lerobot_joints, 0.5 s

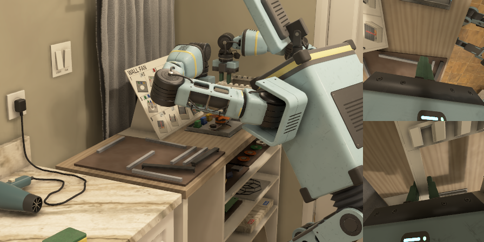R joints 142 25 -107 56 -72 91 -77, 667 -239 112, 1 0 -100, -96 -28 -1, 21. L joints 141 49 -84 119 110 -100 -5, 425 203 146, -1 -1 -100, -98 -21 1, 0. Torso joints 303. Base. Camera -960 1743 706, 66 -69 -28, -72 -69 0
{"right_j1.pos": 141.5, "right_j2.pos": 24.6, "right_j3.pos": -106.9, "right_j4.pos": 56.1, "right_j5.pos": -71.8, "right_j6.pos": 90.8, "right_j7.pos": -77.0, "right_grip.pos": 19, "left_j1.pos": 140.8, "left_j2.pos": 49.1, "left_j3.pos": -84.1, "left_j4.pos": 119.3, "left_j5.pos": 109.9, "left_j6.pos": -100.1, "left_j7.pos": -5.0, "left_grip.pos": 0, "t1.pos": 302.6, "forward.pos": 0.0, "left.pos": 0.0, "turn_left.pos": 0.0}

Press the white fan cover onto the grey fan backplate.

{"right_j1.pos": 144.1, "right_j2.pos": 14.3, "right_j3.pos": -103.0, "right_j4.pos": 58.4, "right_j5.pos": -69.4, "right_j6.pos": 93.6, "right_j7.pos": -64.0, "right_grip.pos": 0, "left_j1.pos": 140.8, "left_j2.pos": 49.1, "left_j3.pos": -84.1, "left_j4.pos": 119.3, "left_j5.pos": 109.9, "left_j6.pos": -100.1, "left_j7.pos": -5.0, "left_grip.pos": 0, "t1.pos": 302.6, "forward.pos": 0.0, "left.pos": 0.0, "turn_left.pos": 0.0}
